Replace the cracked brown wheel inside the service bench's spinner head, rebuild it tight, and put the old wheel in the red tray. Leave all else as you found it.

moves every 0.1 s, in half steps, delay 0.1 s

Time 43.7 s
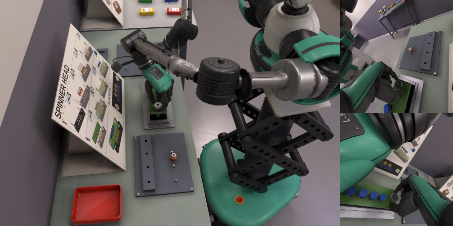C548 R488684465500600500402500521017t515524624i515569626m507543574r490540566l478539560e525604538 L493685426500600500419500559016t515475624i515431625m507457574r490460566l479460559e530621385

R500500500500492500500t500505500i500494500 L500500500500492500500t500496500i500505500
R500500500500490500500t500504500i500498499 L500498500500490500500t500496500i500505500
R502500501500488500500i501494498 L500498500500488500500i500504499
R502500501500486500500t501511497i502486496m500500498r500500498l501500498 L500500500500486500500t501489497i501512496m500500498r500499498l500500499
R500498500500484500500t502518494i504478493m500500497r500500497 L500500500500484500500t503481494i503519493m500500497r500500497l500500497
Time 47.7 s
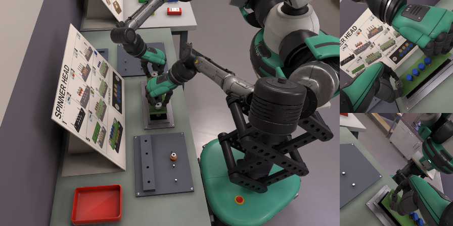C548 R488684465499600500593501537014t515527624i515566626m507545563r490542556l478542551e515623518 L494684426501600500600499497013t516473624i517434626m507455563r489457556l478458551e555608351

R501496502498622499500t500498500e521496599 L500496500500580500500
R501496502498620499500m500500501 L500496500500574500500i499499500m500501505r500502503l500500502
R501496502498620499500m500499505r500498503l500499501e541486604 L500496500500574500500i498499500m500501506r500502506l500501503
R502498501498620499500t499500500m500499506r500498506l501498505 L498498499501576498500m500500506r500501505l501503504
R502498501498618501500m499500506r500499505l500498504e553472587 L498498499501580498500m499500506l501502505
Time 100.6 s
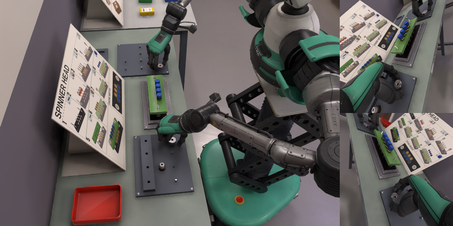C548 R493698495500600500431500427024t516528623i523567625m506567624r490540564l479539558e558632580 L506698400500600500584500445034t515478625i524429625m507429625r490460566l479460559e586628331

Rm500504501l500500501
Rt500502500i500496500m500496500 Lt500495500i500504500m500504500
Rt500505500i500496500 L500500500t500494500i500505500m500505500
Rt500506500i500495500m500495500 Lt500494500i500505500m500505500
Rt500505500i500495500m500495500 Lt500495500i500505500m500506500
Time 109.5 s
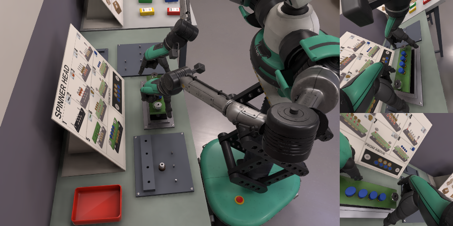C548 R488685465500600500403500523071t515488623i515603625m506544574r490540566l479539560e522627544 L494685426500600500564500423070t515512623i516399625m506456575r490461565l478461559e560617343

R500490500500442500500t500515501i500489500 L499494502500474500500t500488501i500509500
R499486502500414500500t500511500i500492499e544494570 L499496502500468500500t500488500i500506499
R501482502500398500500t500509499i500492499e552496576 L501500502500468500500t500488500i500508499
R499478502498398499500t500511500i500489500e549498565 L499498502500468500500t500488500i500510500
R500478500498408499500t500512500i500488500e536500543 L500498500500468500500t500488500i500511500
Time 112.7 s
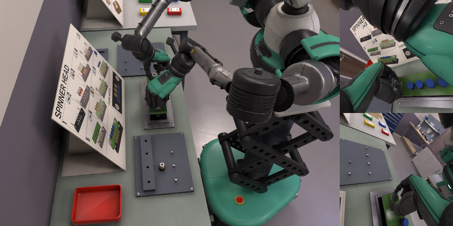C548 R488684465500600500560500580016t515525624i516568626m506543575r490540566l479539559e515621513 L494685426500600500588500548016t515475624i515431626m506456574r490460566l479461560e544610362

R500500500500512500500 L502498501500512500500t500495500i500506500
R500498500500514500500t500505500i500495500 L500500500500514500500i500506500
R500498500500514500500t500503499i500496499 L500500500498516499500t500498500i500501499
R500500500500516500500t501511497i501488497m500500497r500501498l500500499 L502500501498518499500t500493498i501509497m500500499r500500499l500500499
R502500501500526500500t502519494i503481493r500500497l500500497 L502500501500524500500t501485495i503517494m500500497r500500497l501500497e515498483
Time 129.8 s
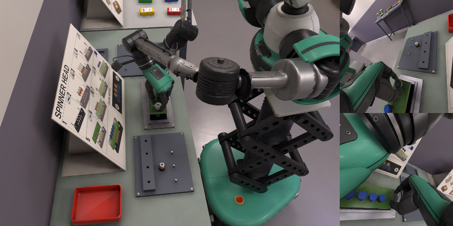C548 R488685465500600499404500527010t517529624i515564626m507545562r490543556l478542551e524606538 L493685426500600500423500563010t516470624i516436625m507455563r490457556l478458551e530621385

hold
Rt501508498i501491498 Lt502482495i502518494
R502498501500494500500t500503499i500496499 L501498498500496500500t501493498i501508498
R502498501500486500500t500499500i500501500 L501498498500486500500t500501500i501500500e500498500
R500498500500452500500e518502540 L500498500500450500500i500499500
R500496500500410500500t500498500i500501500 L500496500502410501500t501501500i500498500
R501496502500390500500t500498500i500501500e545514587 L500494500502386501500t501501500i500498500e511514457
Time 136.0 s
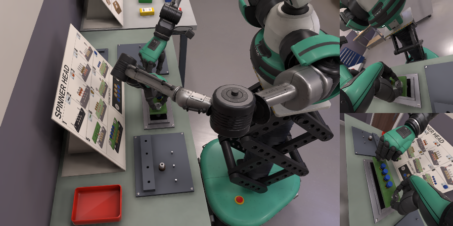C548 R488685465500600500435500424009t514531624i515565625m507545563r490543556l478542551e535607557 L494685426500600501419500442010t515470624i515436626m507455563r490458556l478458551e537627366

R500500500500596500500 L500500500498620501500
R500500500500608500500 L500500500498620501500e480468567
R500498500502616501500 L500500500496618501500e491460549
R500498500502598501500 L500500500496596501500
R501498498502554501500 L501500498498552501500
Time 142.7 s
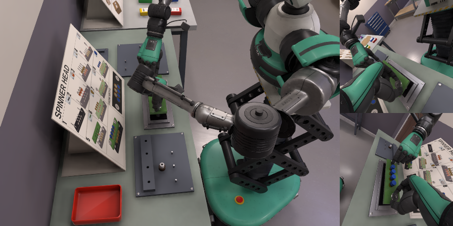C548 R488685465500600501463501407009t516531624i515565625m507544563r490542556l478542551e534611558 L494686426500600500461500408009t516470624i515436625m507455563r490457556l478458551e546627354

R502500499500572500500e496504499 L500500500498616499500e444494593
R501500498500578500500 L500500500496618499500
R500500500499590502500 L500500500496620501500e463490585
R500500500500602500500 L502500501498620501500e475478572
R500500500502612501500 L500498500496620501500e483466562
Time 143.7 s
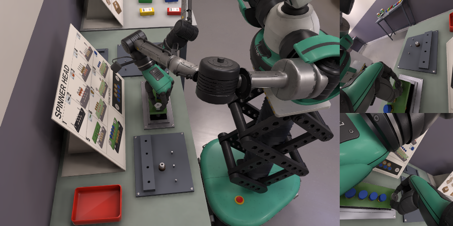C548 R488685465500600499403500526009t516530624i515565625m507544563r490543556l478542551e524606538 L493686426501600501422500563010t516470624i516436625m507455562r490457556l478458551e530621386

hold
hold
R500498500500494500500t500513496i502487496 L502498501499494502500t501488497i502512497
R500498500500482500500t500502500i500498500 L502498501499480502500t500498500i500502500
R499498502500446500500t500499500i500501500e521502547 L501498498502442501500t500501500i500499500e498508491
R502496501501412498500t500499500i500502500 L500496500502404501500t500501500i500499500
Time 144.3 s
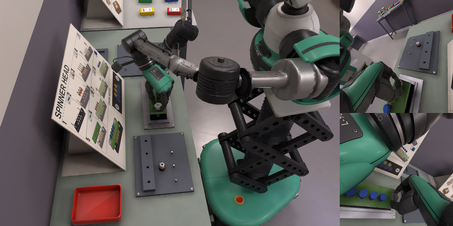C548 R488685465500600500402500520010t516530625i515565626m507544563r490543556l478542551e525606540 L493685426500600500419500558011t515471624i516435625m507455562r490457556l478458551e530621385

R502494501500396500500t499499500i500502500e544514584 L500496500502382501500t501501499i500498499e510516455
R502494501500396500500t499498500i500502500 L500496500502378499500t501502500
R502496501500408500500t499497500i500502500 L501494498502376501500i500499500e529502423
R500496500498420499500t500498500 L501496496502376501500t500501500
R500496500498426499500t500498500m500499505r500499502l500500502 L501496496504378501500t500501500m500501502r500501501l500501501e557488403
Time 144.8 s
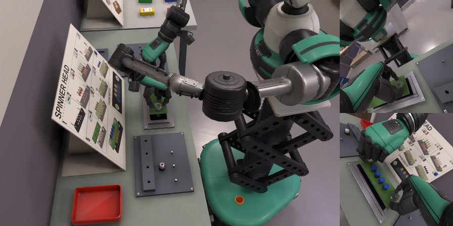C548 R488684465500600501419501441015t515527625i515569626m507544563r490543556l478542551e534609556 L493685426500600499407499463015t516474624i516433625m507455562r490457556l478458551e534624373

R498496499498430499500m500498507r500498506l500499503 L501498498504378501500m500501505r500501502l500500503
R498496499498430499500i500499500m499499507r500499504l501497504 L500496500503378503500t499501500i499499500m500501506r500502506l501502505e573480412
R500500500498428499500r500497504l501498505 L500498500503380503500m500500506
R499500502498422499500m500500502r500498504l500500503 L502498501503388503500m500501505r500501504l500500502e569462442
R499500502498416499500m500500502l500500503 L502500501503396503500r500500504l500500502
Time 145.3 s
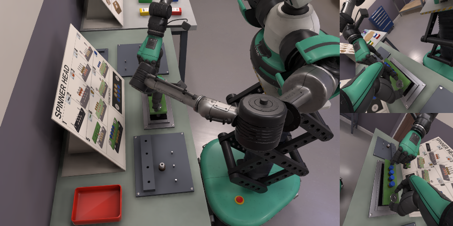C548 R488684465500600501471501404016t515525625i515569626m506543570r490541561l479539556e533616559 L493684426500600498491498400016t515475624i515431625m507456569r490459561l479460556e550620351

R500500500498410499500m500500502e465532462 L501498502503410503500m500500502r500500502l500501503
R500500500500406500500m500500502r500500502 L501500502503422503500m500500502r500500502
R500500500500402500500m500501502r500501501l500500501 L502500501501430502500r500500502
R500502500500402500500r500501501e457518422 L504500501502434501500m499500502e507452520
R500502500500400500500r500501501 L504500501500434500500e501488504
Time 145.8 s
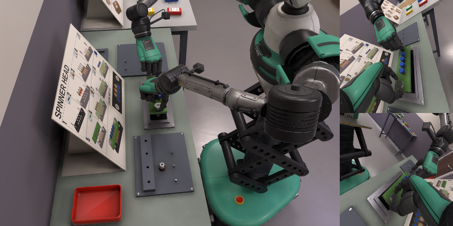C548 R488684465500600500550500413016t515525625i515569626m507543573r490539565l478539559e524625549 L493684426500600500565500424016t515475624i515431625m507457573r490460565l478461559e560605348

R500502500502396501500m500501501 L502502501500428500500e489528493
R500504500502392501500 L500502500501418502500e477550494
R499504498502388501500 L498502499501402502500
R498504499503386503500e484496411 L500502500501390502500
R499504502503386503500e493478424 L499502504502382501500
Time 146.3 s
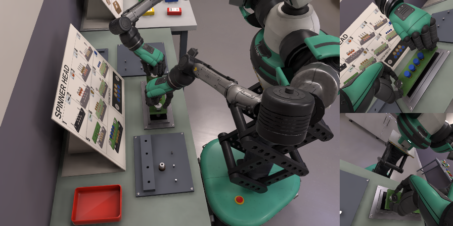C548 R488685465501600499600499491017t515525625i515569626m507544574r490540566l478539559e516628526 L494685426501600500599499484016t515475624i515431625m506457574r490460566l478461559e555609349

R499502502503408503500e500468446 L501502504502400501500
R499500502503450503500 L501502502499446502500e463506544
L502500499498482499500
L502500499
hold
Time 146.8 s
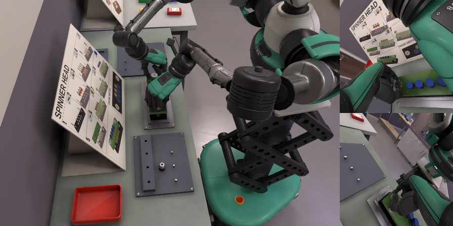C548 R488685465500600500586500551017t515525625i515569626m507544574r490540566l478539559e515623514 L494686426500600501588500548016t515475624i515431625m506457574r490460566l478461559e544609362

R500500500500500500500
hold
hold
R500498500500506500500t500503500i500496500 L500498500500506500500t500498500i500502500
R500498500500512500500t500506500i501493500 L500498500500512500500t500496500i500505500
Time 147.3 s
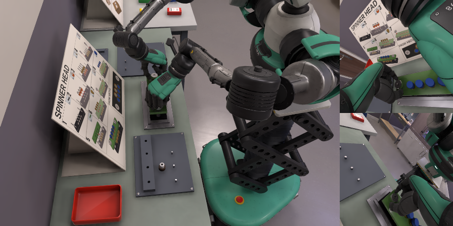C548 R488685465500600500586500551017t515525625i515569626m507544574r490540566l478539559e515623514 L494686426500600500587500549016t515475624i515431625m506457574r490460566l478461559e544609362

R499500502500514500500t500506500 L500500500500516500500t500496500
R499500502500516500500t500506500i500498500 L500500500500516500500t500496500i500505500
R500500500500518500500t501508497i501491497m500500499r500500499 L500500500500516500500t500498499i501504499
R500500500500524500500t502516495i502483494m500500497r500500497l501500498 L500500500500524500500t501490497i502511496m500500498r500500498l501500499
R500500500500558500500t503522492i504477491e501504529 L500500500498558499500t501482494i503519493m500500497r500500497l501499497
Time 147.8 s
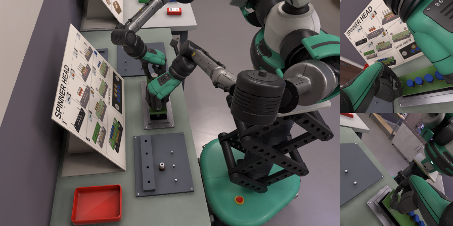C548 R488685465500600500591500541011t514529625i515565626m507544574r490540566l478539559e515624516 L494686426500600500592500538011t515472624i515434626m506457574r490460566l478461559e546609359

R500500500500594500500m500500497r500500497l501501497 L500498500498594499500t501479494i503520493e556512438
R500500500500612500500m500500497r500500497e512500580 L502498501498606499500m500500497r500500497l501500497
R499500502500616500500i502478492m500500497r500500497l500500498 L502498501500602500500m500500497r499500497l500500498
R499500502498618499500t505521493m500500497r500500497l500500498e530492603 L501500498500590500500m500500497l500500498
R499500502498618501500 L499500498500578500500t501482494m500500497r500500497l500500498
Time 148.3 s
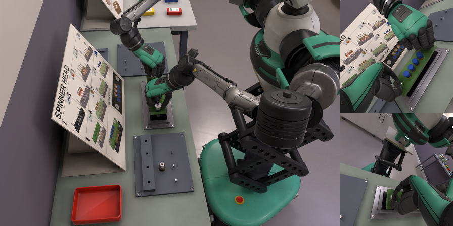C548 R488685465500600501593500463009t514530624i517564626m507544569r490540561l479540556e517625531 L494686426501600499593499464009t515470624i515436625m506457570r490460561l479460555e557612347

R499500502499618502500m500500497r500501497l500501498e548480600 L499500498500574500500
R499500502498616499500 L498500499501574498500m500500497r500499497l500499498
R499500502498610501500t503520493m500500497r500501498l500501498e551466572 L498500499501578498500e486552496
R500500500498602501500 L499500498501584498500m500500497l500499498
R502500501499590502500t502520493m500501498r499501498l500501498e536444526 L499500498501594498500m500499498r500499499l500499499
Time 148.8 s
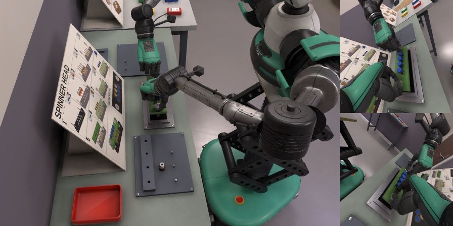C548 R488685465500600501515501401009t516530624i515564626m507544565r490541558l478541553e529619554 L494686426500600499548499412009t516470624i515436625m506457565r490459558l478459552e559618344

R502498501500580500500 L500500500501602498500
R502500501500570500500e521422485 L500500500501606498500e440526552
R502500501499564502500e514432477 L500500500499604498500m500499499r499499499
R502500501500562500500e506466485 L500500500499604498500
R502500501500564500500e496506499 L500500500499606498500
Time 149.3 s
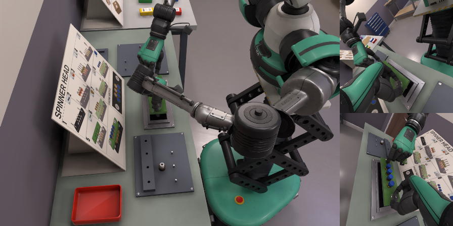C548 R488685465500600500447500415010t515530624i515564626m507545563r490542556l478542551e535602555 L493686426499600500462500408009t516469624i515435625m506455563r490458557l478459551e546627354

R500500500502572501500e484534504 L500500500497612497500e443496590
R500500500502586501500 L502500501496618499500
R499500502502598501500 L502500501496620499500e460490589
R500498500502610501500 L502498501496622499500e471482579
R500498500501594502500e461496428 L502498501496600499500e482478559
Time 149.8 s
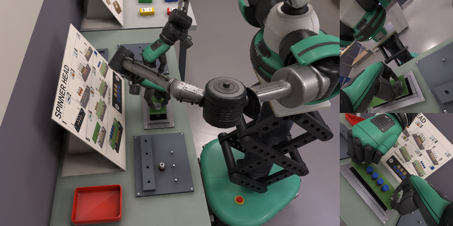C548 R488685465501600500405501469010t514530624i515564626m507545563r490542556l478542551e531605550 L493686426499600501401499484010t516470624i515436625m506455562r489458556l478458551e533627375

R502498501501552502500t507521493r500501500 L502498501496554499500
hold
Rt510521493i503479492
hold
hold
R501498502500496500500t506512497i501488496 L502498501500494500500t500489497i502511497
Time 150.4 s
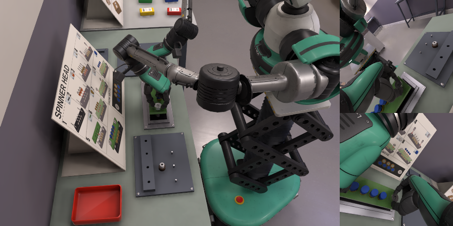C548 R488685465499600500401499512010t511529624i516563626m507545563r490543556l478542551e526605540 L493686426500600500404500529010t517470624i515436625m506455562r489458556l478458551e530624383

R501498502500484500500t500501500i500499500 L502500501500484500500t500499500i500501500
R501500502501458498500t500499500i500501500 L501500498500456500500t500501500i500499500
R502500501501432498500t500499500i500502500e528508557 L501500498500428500500t500501500i500498500e514504462
R502500501498418499500t500498500i500502500 L500500500502412501500t500501500i500498500
R502498501498414499500t500497500i500502500 L502498501502410501500t501502500i500498500
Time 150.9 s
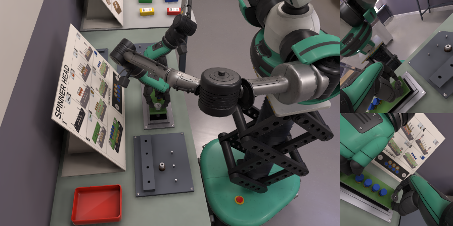C548 R488685465500600501401500485013t512528624i516566626m507545563r490543556l478542551e529606547 L493686426500600500400500500013t516472624i515434625m506455562r489457556l478458551e531625379

R502498501498414499500i500503500e529510545 L502498501502412501500e530500435
R501498498498418499500 L500500500502412501500m500500501r500500501
R499496498498446501500 L500498500502412501500t499501500m500501505r500501504l500501504e541492432
Rt501500500i499500500m500499505r500500503l500498504 L500500500504414501500m500501506l500501503
R500498500498494501500t502500500m500500506r500499504l500499503 L502498501504442501500m500500505r501503504l501503504
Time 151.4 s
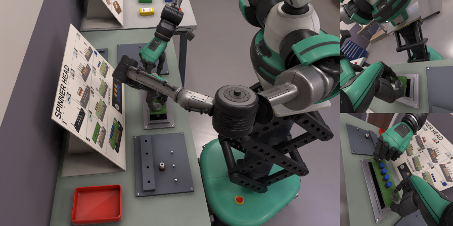C548 R488685465501600501432501426017t512525624i516569626m507545563r490543556l478542551e534608557 L493686426500600499431499428016t517474624i515432625m506455564r490458558l478459552e539625363

R500498500t503500500m500500506r500498507l501498506 Lt499501500m500500504r500501505l501502503
Rm499500505r500499504l501500503 Lm500499504l501501503
Rm499500502r500501503l500500503 Lm500500502r500499503
Rm500500502r500500502l500500502 L500500500500500500500i500499500m500500502r500500502l501500502
Rm500500502r500500502 Lm500500502l500500502
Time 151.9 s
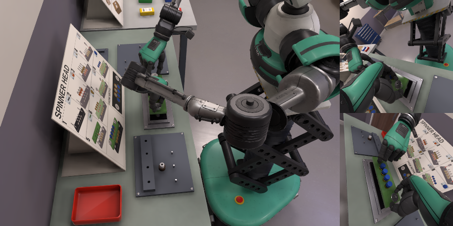C548 R488685465500600500434500425017t514525624i515569626m506544571r490541563l478540557e535609558 L493686426500600500451500413017t515475624i515432625m506456571r490460564l479461558e543625357

Lr500500501
Rr500499501l501500501 Lm500500502
Rt501501500i500496499m500499502r500499502l501499501 Lt500498500i500502500
R500500500500504500500t501504500i500493499 L500500500500502500500t500495500i500505500
R500498500500508500500t500504500i500494500e499504502 L500500500500506500500
R502498501500510500500t500504500i500496500e499510504 L500498500500510500500t500495500i500505500
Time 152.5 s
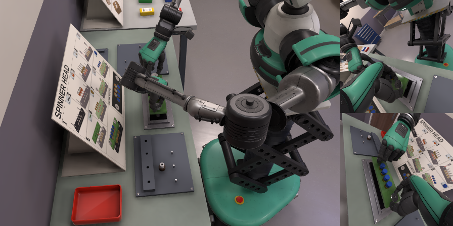C548 R488685465500600500434500425014t515526624i515566625m506543574r490540566l479539559e535609558 L493686426500600500451500413014t515473624i515432625m506456574r490460566l478461560e543625357

R502500501500510500500e498514506 L500498500500510500500t500498499i500503499
R500500500500512500500t501510497i501489496m500500498r500500498l500501498 L500500500500512500500t500491497i501511497m500500499r500500499l501499499
R500500500500514500500t502518494i503482493m500500497r500500497l500500497 L502500501500514500500t501483494i503518494m500500497r500500497l501500497
R500500500500516500500t502520493i503480492m500500497r500500497l501500497 L500498500500516500500t501480493i504521493l501500497
R502498501500520500500t503521494i503480493m500500497r500500497l501500497 L500498500500522500500m500500497r500500497l501500497
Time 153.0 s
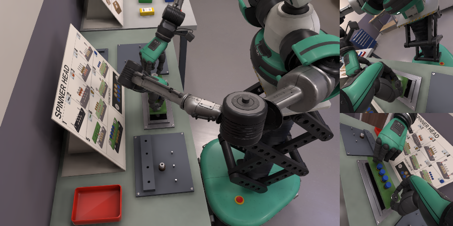C548 R488685465500600499425500434010t514529624i516563625m506543572r490540564l479539557e534611558 L493686426500600500441500419010t516470624i515435625m506456572r490460564l479461558e542626359

R502498501502550501500m500500497r500500497e485512486 L500498500498550499500t500481494m500500497r500500497l501500497e472498542
R501498502502586501500t505521494m500500497r500500497l500500498 L499498502498584501500m500500497
R499498504500606500500t508520494m500500497r500500497l500500498 L499498504498604501500m500500497r500500497l500500498e458498580
R499498504500604500500 L499498502498608499500
R502498499500570500500t512520494m500500497r500501497l500501498 L501498502498610499500t496482494m500500497r500499497l500499498e473492571
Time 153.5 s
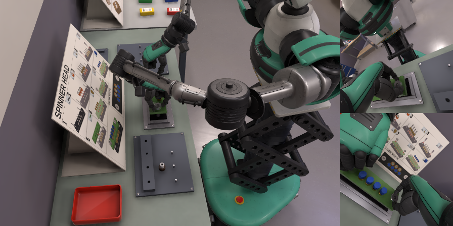C548 R488685465500600500400500491009t509530624i515563625m506543568r490540560l479539554e529612551 L493686426500600500405500470008t520469624i516435625m507456567r490460560l479461554e535626371

L501498502498604499500
R504498499502506501500t511521493i503481493m500500497 L501498504498570499500t494483494m500500497r500499498
Rr500501499l500501499 L502498509498530499500t493484494m500499498l500499499
hold
Rt511521493m500501499r499501499l500501499 Lt492486495m500499499r499499499
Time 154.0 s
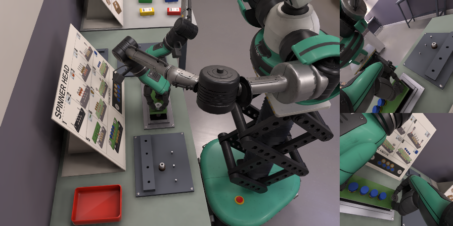C548 R488685465500600500401500512009t511529624i515563625m507544564r490541557l478541552e525611543 L493686424501600500404501529003t521465623i517439624m507455563r490459557l479459552e530625382

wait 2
R502498501498494499500t509517495i502485495r500501499 L503496511501496502500t494489496i501513495r500499499l500499500
R502500501500484500500t503506499i501494499r500501500 L503496511501490502500t497496499i500505499
R502500501500458500500t499500500i500501500r500499500e517500529 L503498511502490501500t500501500i500499500r500501500l500501500
R502500501501432498500t499499500i500501500r500499500 L502498509502494501500t500501500r500501500l500501500
R501500502499418498500t500498500i500501500 L502498509500496500500t499501500i500499500
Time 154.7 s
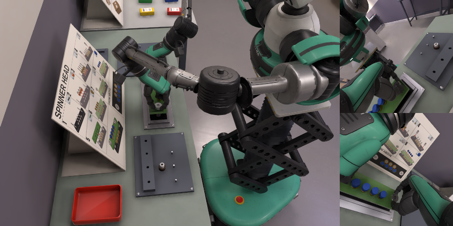C548 R488685465499600500400499504011t512529624i515564625m507544563r490542556l478542551e526611547 L493686425500600500403500525005t521466623i517438625m507455563r490457556l478458551e531625382

R501500502498414499500t500498500i500501500e536512557 Lt498502500i500499500
R499500502498416499500t500497500i500502500 Lt498502500i500499500
R500498500500422500500 Lt498501499i500500499
R500498500498448501500m500500501r500500501l500500501
R499498502498478501500t502500500m500499505r500499504
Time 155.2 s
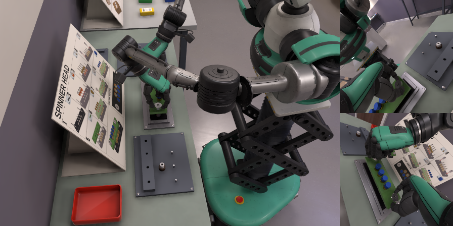C548 R488685465501600501427501431016t511525624i515568626m507544563r490541556l478542551e534614559 L493686426500600500403500523012t522471624i517434625m507455563r490459556l478459551e530625382

Rt503500500m500498507r500499503l501498505
Ri500501500m500498505r500499506l500499503
Rt502500500m500499504l501497504 Lt499499500
Rr500499503l501498503
R500500500m500500502r500500502l501499503
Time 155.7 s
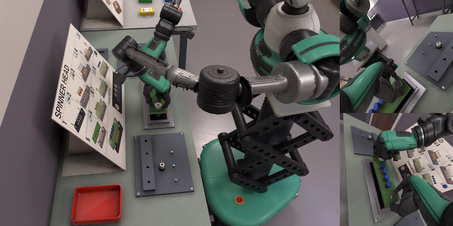C548 R488685465500600500434500425016t514525624i515569626m507542570r490540563l478540555e535614560 L493686426500600500403500523012t521471623i517434625m507455563r490459556l478459551e530625382

Rm500501502r500500502 Li501501500
Rt500502500i500497500m499502503r500501502l500501502
R501498498500504500500t500504500i500494500 Lt499498500
R501498498500508500500t500504500i500494500 Li500502500
R500500500500508500500t500504500i500494500
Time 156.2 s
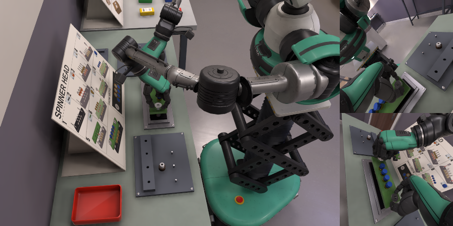C548 R488685465500600500433500425014t515526624i515567626m506543574r490540566l479539559e534614560 L493686426500600500403500523012t521471623i518434625m507455563r490459556l478459551e530625382

R500500500500510500500t500501500i500498499
R502500501500512500500t501508498i501491497m500500499r500500499l500500499
R502500501500514500500t502516495i503484494m500500497r500500497l500500497e499490496
R502500501500516500500t503522493i504478492l501500497 Li499502499
R502498501500520500500t503520493m500500497r500500497
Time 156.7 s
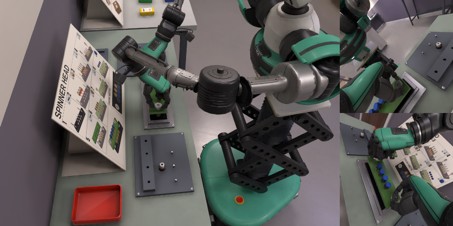C548 R488685465500600500426500433010t514529624i515563625m506544573r490540565l478539558e534614559 L493686426500600500403500523011t521471623i518434625m507455563r490459556l478459551e530625382

R502498501500550500500m500500497r500500497l501501498e483514485
R502498499501584498500m500500497l501501498
R500498500500604500500t506519494m500500497r500500497l500500498 Lt499498500
R499498502502606501500t510519494m500500497l500500498e451488419
R501498502501572502500t513519494m500500497r500501497l500500498 Lt500497499i501502500
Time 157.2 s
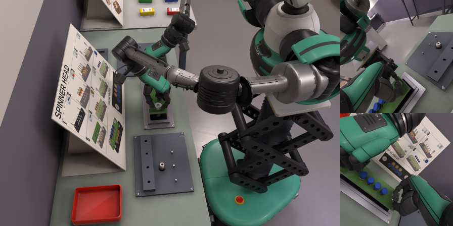C548 R488685465501600499402501481009t507530623i518563625m506544568r490540560l479540554e528614552 L493686426500600500403500523011t520471624i517434624m507455563r490459556l478459551e531625382

Rt514520494m500500497l500501498
R503496497500506500500t515520494m500500497r500501498 Lt500498499
hold
Rt515520494m500501498r499501499l500501499
R503498495
Rt516520494r500501499
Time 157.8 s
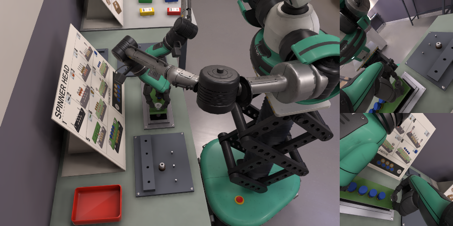C548 R488685466499600499401500513009t509530623i517562625m506544563r490541557l478541552e525613545 L493686426500600500403500523011t521470623i518434625m507455563r490459556l478459551e530625382

hold
Lt499500500i500501500
Lt499504501i500495501m500501503
Lt497515503i501483503m499505519r500500501l501500501
Lt496529502i504473501m498488547r500500503
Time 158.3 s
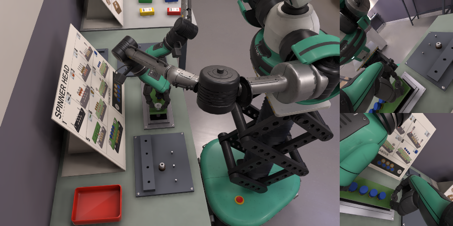C548 R488685465499600499401500513010t516529624i517563625m506545563r490542556l478542551e524613544 L493686426500600500403500523011t521471623i518434625m507455563r490459556l478459551e530625382

Lt495535499i506468498m499454557r500501504l501501503
Lt497527497i505477497m501442540r500501507l500502506
Lt498515497m502452514l500501504
Lm501475501r500500504
Ri501480493r499501499 Lr500500502l501500502
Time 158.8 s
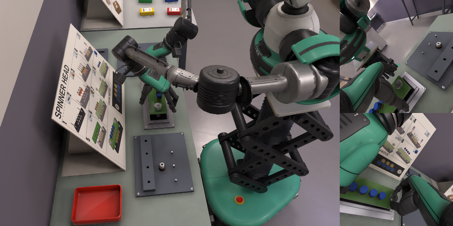C548 R488685465500600499401500513011t516529624i517563625m506545563r490542556l478542551e524613544 L493686426500600500403500523096t515511623i524395625m506404626r490460563l478461557e530625382

Rt507517495i501483494 Lt500498501i500502501m500503500r500500502l501500503
Rt503507498i501494498r500501500 L500484500t500493502i500508501m500511500e501484502
R502496499t500499500i502500500r501499500 L501466498500498500500t500489501i500512500m500511499l500500501e504470501
R502494501i501501500 L503454490500480500500t500487501i500511500m500511500e509462488
R500492500t501498500i501501500 L504456476500456500500i500509499m500512500e515470467
